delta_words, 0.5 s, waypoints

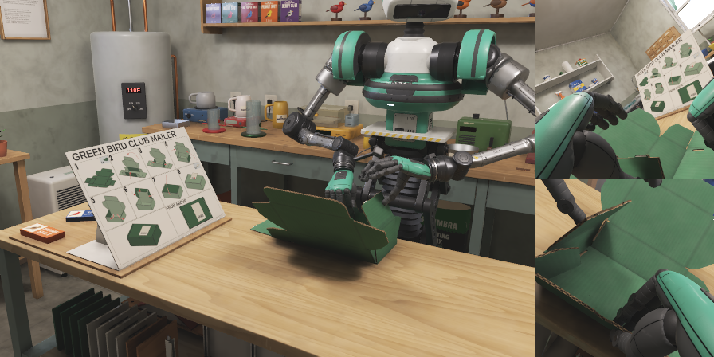R 236 477 1262, 16 96 -22, -43 -13 -89, 0, tips 16 31 123, 20 44 123, 3 44 124, -12 43 120, -28 49 109. L 278 362 1167, -72 69 -7, 69 72 6, 79, tips 14 0 124, 21 -93 125, 4 -93 125, -13 -94 122, -27 -95 107. Base. Camera 522, 0 28 96, 100 0 0

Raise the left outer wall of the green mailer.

R left 2 down 5 tipaway 1t500521493i499491495m502492495r500499500l500500500 L left 1 tipaway 0 close 3t503497500i500501500r500500500l500500500 B500500500
